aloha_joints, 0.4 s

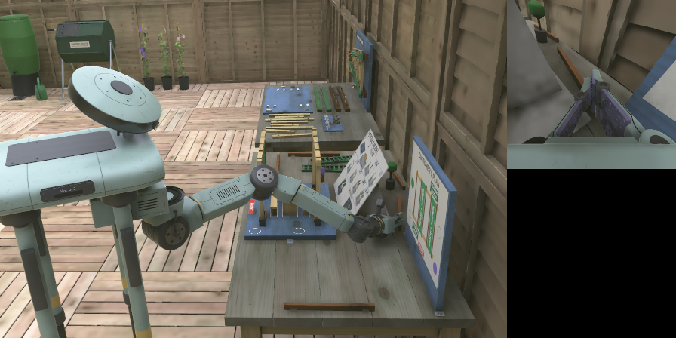R joints -19 99 126 67 156 58 -125, 1070 -1 43, 90 37 -23, 41 -90 18, 0. Torso joints 615. Base. Camera 10 -1353 962, 32 86 -39, 93 -37 -4
[-0.327, 1.736, 2.191, 1.168, 2.723, 1.020, -2.181, 0.00, 0.615, 0.000, 0.000, 0.000]

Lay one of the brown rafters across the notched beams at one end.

[-0.323, 1.755, 2.183, 1.254, 2.713, 1.094, -2.198, 0.00, 0.614, 0.000, 0.000, 0.000]
